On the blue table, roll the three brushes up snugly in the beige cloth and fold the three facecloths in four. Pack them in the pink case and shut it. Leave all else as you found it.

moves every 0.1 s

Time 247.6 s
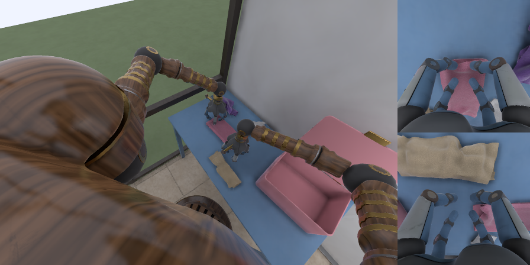C558 R554706341500600500517500598047t500466679i534500679m500533679r466500679e629609273 L530712412500600500515500599047t500533679i534500679m500467679r467500679e448580385 E535558

L499511498
L500506498
L500504498
L500503498
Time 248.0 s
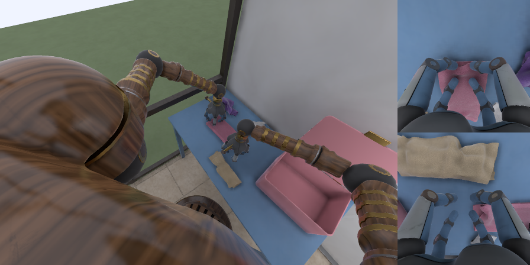C558 R554706341500600500517500598047t500466679i534500679m500533679r466500679e629609273 L530715412500600500515500599047t500533679i533500679m500467679r467500678e449583384 E535558

L500503498m500499500r499500501
hold
hold
L500502498t500498500i498500500m500501500r501500500
L501502497t500496500i496500500m500504500r504500500
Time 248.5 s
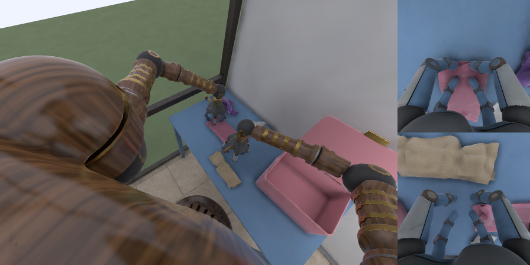C558 R554706342500600500517500598047t500466679i534500679m500533679r466500679e629609273 L530715412500600500515500599046t500532679i533500679m500467678r468500678e449584385 E535558

Lt500496500i496500500
L501502497t500496500i496500500r504500500
L501502497t500496500i496500500m499504500r504500500
L501502496t500496501i496500501m499503501r504500501
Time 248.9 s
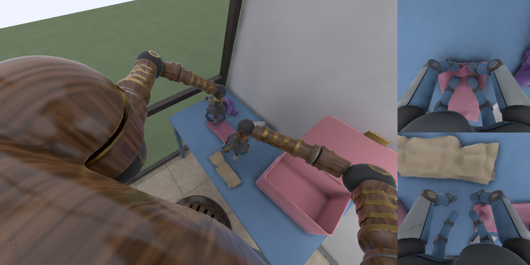C558 R554706342500600500517500598047t500466679i534500679m500533679r466500679e629609273 L531715412500600500515500599037t500528679i528500678m501471678r472500678e449584385 E535558

Lt500496501i496500501m499503501r504500501
Lt500495500i495500500m499504500r505499500
L501503496t500494500i494500500m499505500r506499500
Lt500494500i494499500m499505500r506499500
